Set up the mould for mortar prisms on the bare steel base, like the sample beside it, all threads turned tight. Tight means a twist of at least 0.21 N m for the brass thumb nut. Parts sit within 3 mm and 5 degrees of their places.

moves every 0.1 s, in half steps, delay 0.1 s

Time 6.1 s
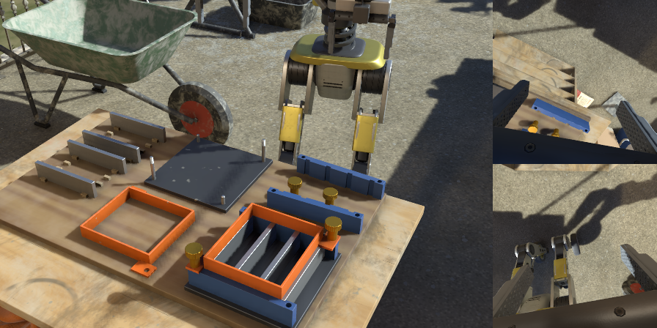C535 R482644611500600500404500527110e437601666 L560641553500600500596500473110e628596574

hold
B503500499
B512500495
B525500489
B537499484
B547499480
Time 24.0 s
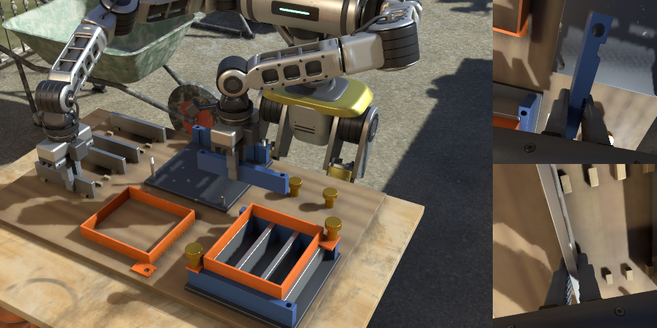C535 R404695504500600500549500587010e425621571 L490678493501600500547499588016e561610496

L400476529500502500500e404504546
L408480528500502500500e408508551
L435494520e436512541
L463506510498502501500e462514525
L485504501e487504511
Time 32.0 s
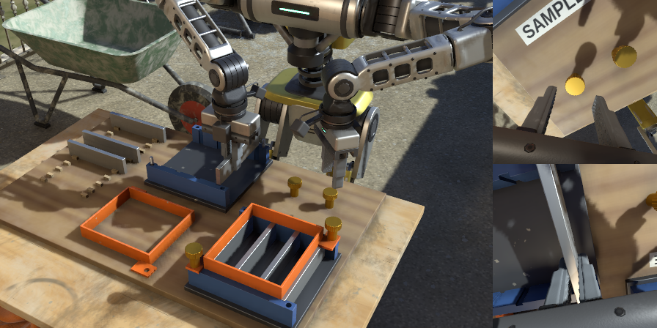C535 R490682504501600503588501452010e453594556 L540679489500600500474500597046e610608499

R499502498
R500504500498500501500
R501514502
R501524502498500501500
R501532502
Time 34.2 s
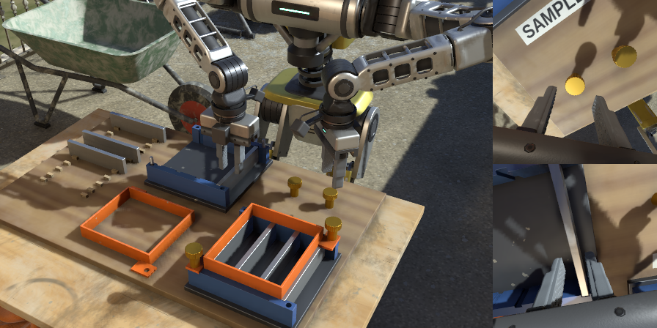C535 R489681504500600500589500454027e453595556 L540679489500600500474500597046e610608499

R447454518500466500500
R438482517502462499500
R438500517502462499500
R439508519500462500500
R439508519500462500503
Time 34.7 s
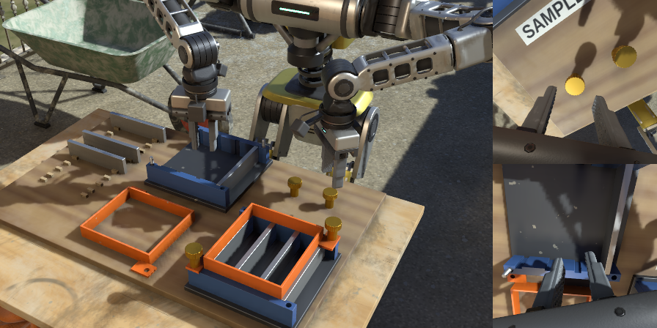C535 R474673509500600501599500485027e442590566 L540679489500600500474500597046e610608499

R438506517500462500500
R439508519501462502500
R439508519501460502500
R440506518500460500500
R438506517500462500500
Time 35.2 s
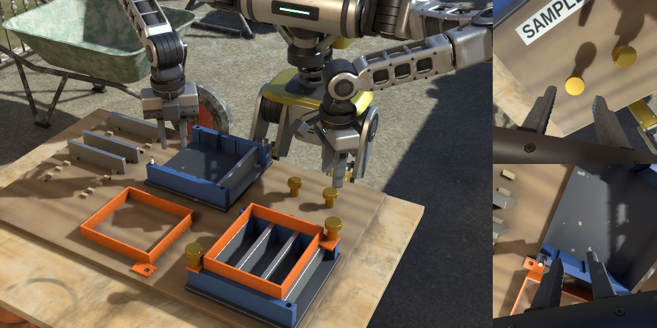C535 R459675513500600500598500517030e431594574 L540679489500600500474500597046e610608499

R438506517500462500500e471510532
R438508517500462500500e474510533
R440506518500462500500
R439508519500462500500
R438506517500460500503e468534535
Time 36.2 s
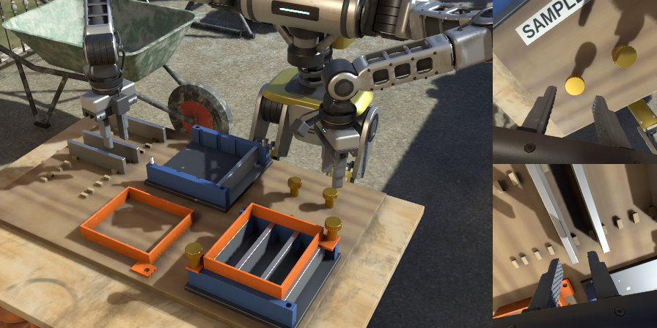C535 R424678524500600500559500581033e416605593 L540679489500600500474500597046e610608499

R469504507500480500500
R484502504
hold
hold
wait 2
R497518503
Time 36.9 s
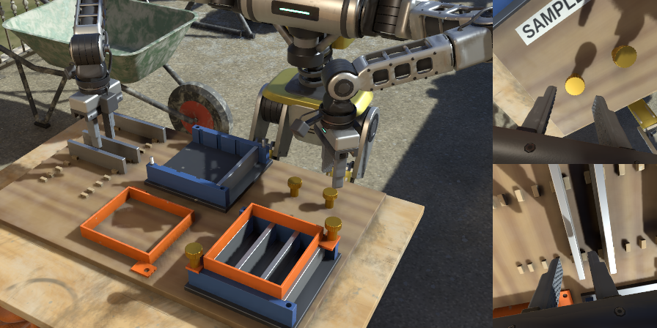C535 R418679525500600500549500587033e414606595 L540679489500600500474500597046e610608499

R491536505
R491554505
R494562502
R498554501
R500536500
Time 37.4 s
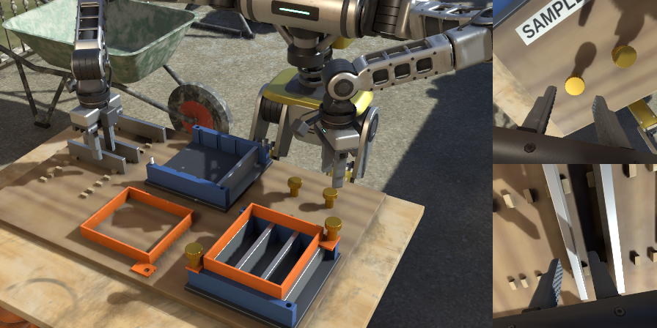C535 R417689526500600500549500587033e414611595 L540679489500600500474500597046e610608499

R500518500e502498495
Re502496495
hold
R500498500500500500467
hold
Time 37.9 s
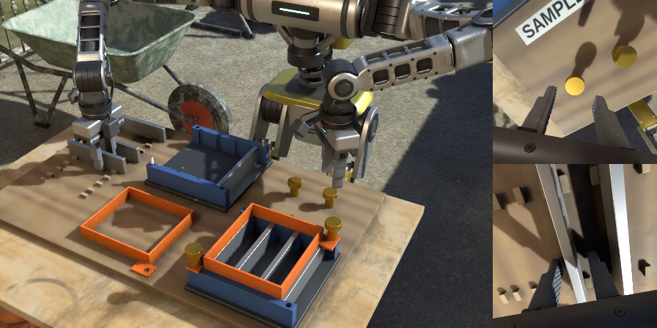C535 R417695526500600500549500587033e414612593 L540679489500600500474500597046e610608499

hold
R500500500
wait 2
R500482500
R500458500
R505426496500504500500
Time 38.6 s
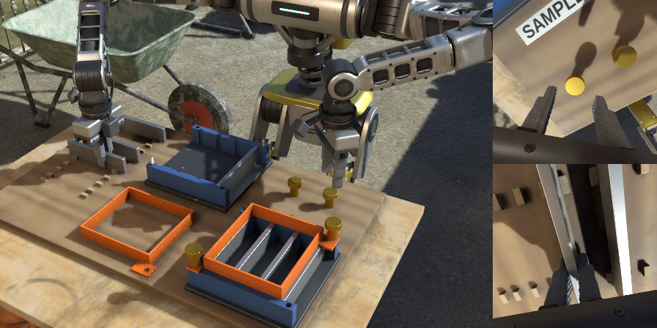C535 R417694527500600500549500587010e414612594 L540679489500600500474500597046e610608499

R513406495501508502500
R527412492501518502500
R541434491501530502500
R551464487500536500500
R553486487500536500500e515478477
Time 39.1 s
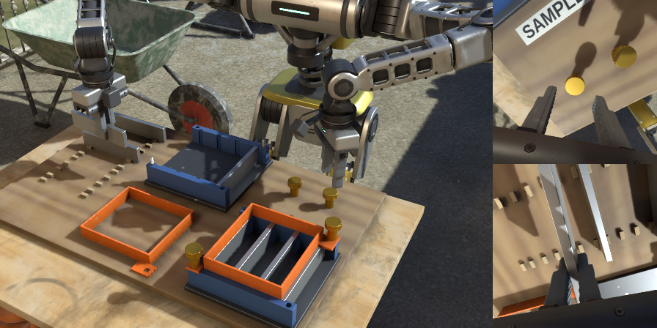C535 R422674525500600500561500579010e415604595 L540679489500600500474500597046e610608499

R553496487501536502500
R551498487501536502500
R551500487500536500500
R551500487500536500500
R551500487503536501500
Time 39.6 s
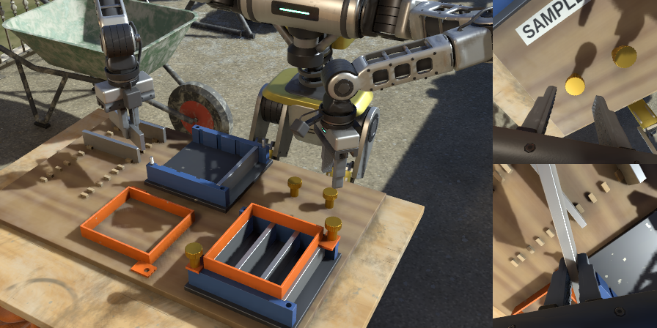C535 R436673521500600500584500554010e419600589 L540679489500600500474500597046e610608499

R551498487503538501500
R551498487500538500500
R551498487500536500500
R551498487502536499500e529482468
R553498487503538501500
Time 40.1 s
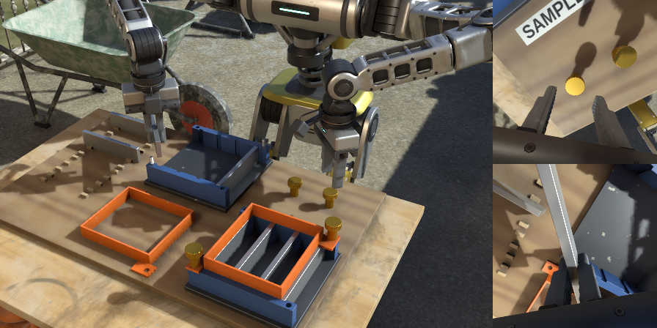C535 R450673518500600501598500522010e424597581 L540679489500600500474500597046e610608499

R551498487501538502500
R552500489500536500500
R552500489502536499500
R553498487502536499500
R551498487502536499500
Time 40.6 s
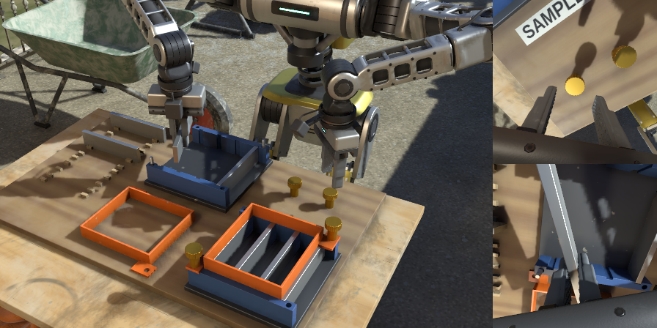C535 R464674514500600502599500487010e432594573 L540679489500600500474500597046e610608499

R551500487502536499500
R551502487502536499500
R547506489500532500500
R530520493500520500500
R512532498502510499500
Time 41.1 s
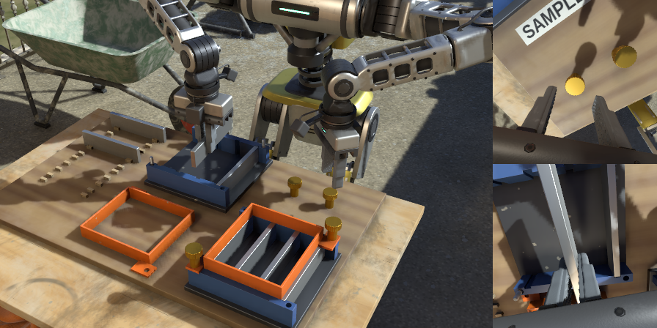C535 R478675510501600502589500455010e441593565 L540679489500600500474500597046e610608499

R502522499
hold
R501496502
hold
hold
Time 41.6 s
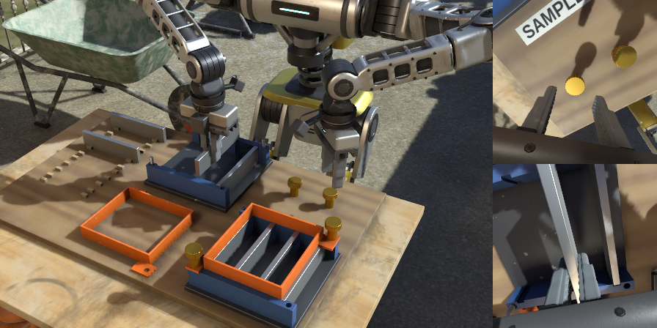C535 R479680510501600503587500451010e442595563 L540679489500600500474500597046e610608499

hold
hold
R499496503
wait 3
R503504501
R503510501
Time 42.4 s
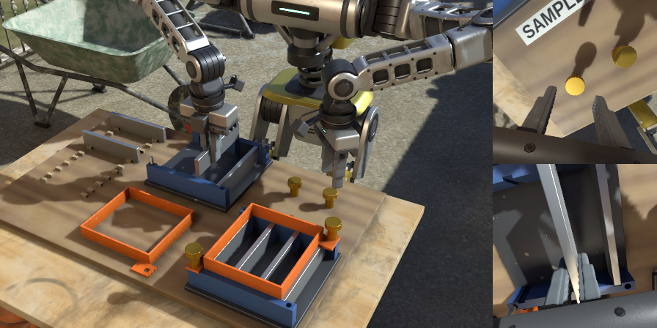C535 R479680510501600503587500451010e442595563 L540679489500600500474500597046e610608499

R500508500
R499502496
R499500498498500501500
R500504500
R501514502498500501500
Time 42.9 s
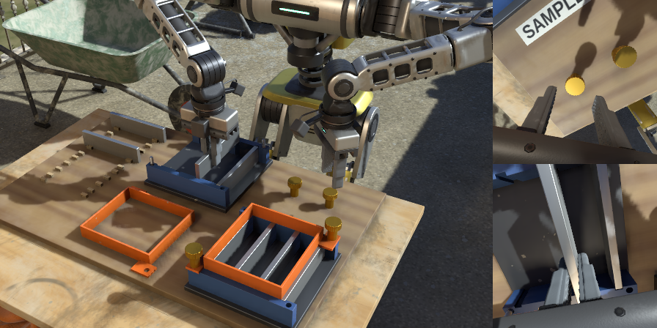C535 R479683510501600502587500451010e442596562 L540679489500600500474500597046e610608499

R501526502498500501500
R501532502
R501530502
R501524502
R500514500
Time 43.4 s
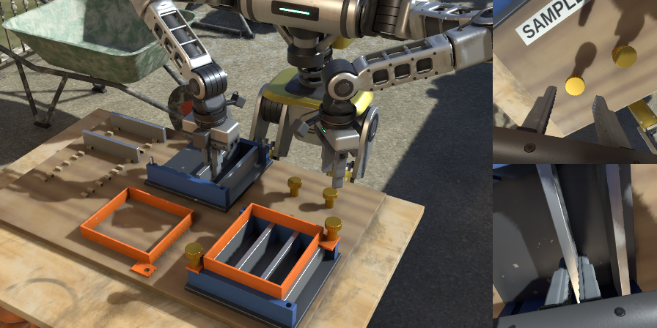C535 R479691510500600501587500451010e442599561 L540679489500600500474500597046e610608499

hold
R500500500
hold
hold
R501502502500500500517
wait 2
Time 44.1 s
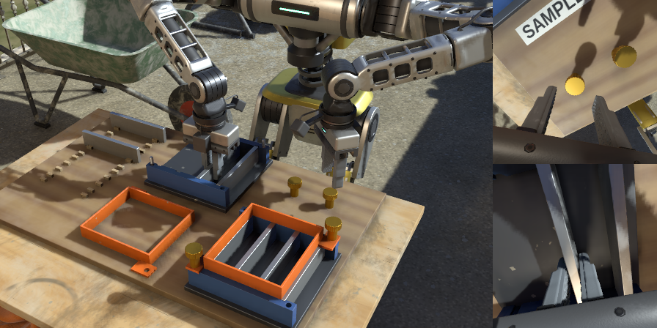C535 R479692510500600500587500451026e442600560 L540679489500600500474500597046e610608499

R500500500
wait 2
R500480500e504484505
R498456501
R493432503500494500500
R484422508500486500500
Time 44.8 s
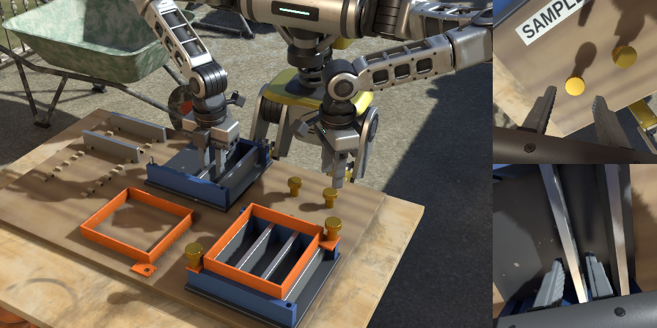C535 R479688510500600500587500451027e443597561 L540679489500600500474500597046e610608499

R470444516500474500500
R458478520500466500500
R452498520500462500500
R453504522500462500500
R453504524500462500500
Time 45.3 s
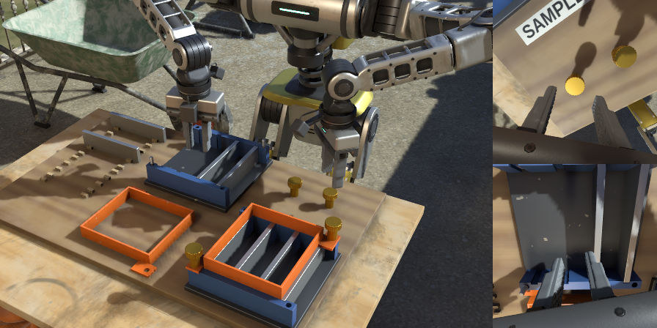C535 R470676514500600500597500474027e435593570 L540679489500600500474500597046e610608499

R453504522500462500503
R455504521501462502500
R455502521501462502500
R453502522502460499500
R453504522500460500500e475506535
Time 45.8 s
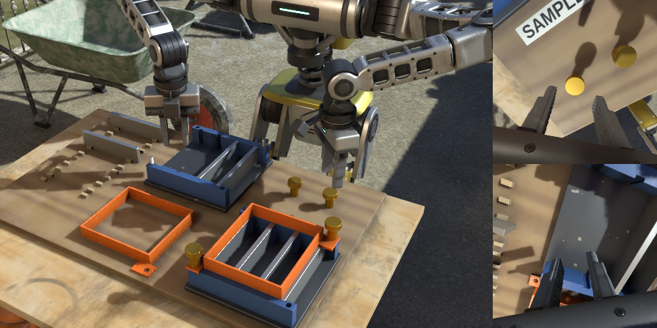C535 R458677520500600500599500510030e426596580 L540679489500600500474500597046e610608499

R453504522500462500500
R455502521500462500500
R455502521500462500500
R453502522500462500500
R453502522500462500500
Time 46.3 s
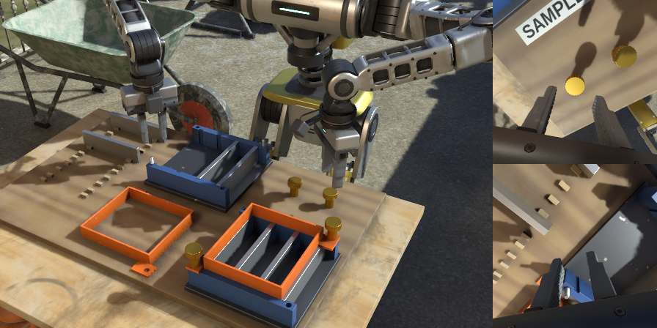C535 R445678526500600500589500545030e419599590 L540679489500600500474500597046e610608499

R455502521501462502503e477526536
R455504521501462502500
R453504522500462500500
R455502521500462500500
R458502520500464500500
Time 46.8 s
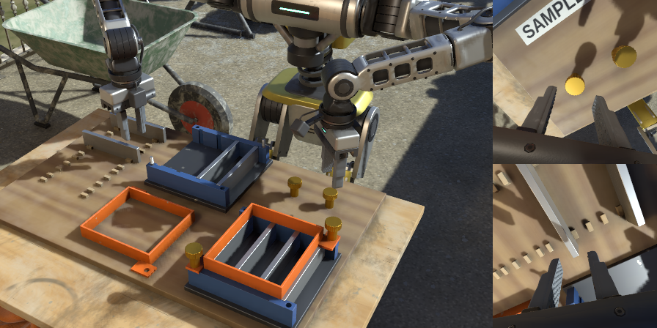C535 R432679533500600500568500574033e414604600 L540679489500600500474500597046e610608499

R468502516500472500500
R476502511500480500500
R487500505
hold
hold
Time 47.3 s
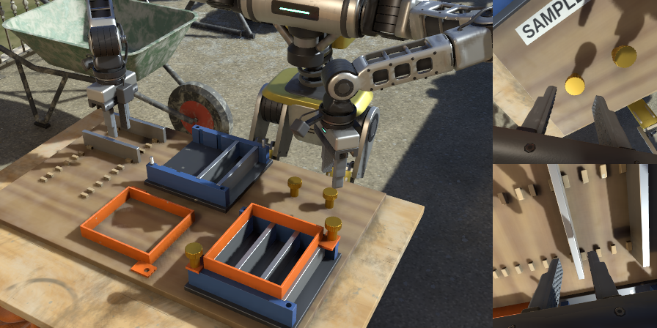C535 R425679536500600500549500587033e412607606 L540679489500600500474500597046e610608499

R500500500
hold
R496510501501498502500
R491526505
R491544505
R493558503
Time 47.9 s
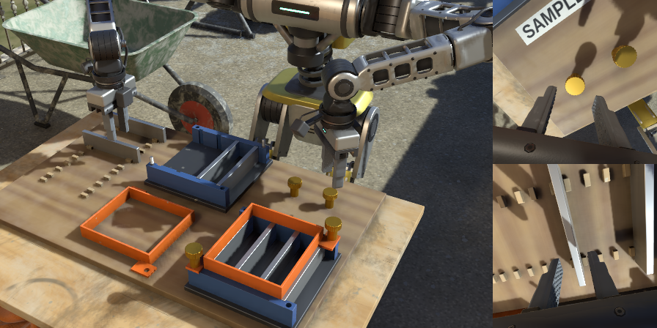C535 R423683537499600500548500587033e412608605 L540679489500600500474500597046e610608499

R496558501e497530491
R501546502e496530495
R500528500
hold
hold
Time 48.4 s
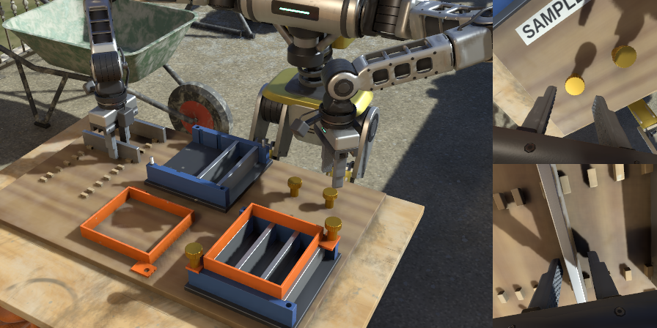C535 R423694537499600500548500587033e411614604 L540679489500600500474500597046e610608499

R500500500500500500467
hold
hold
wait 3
R500480500
R502460499
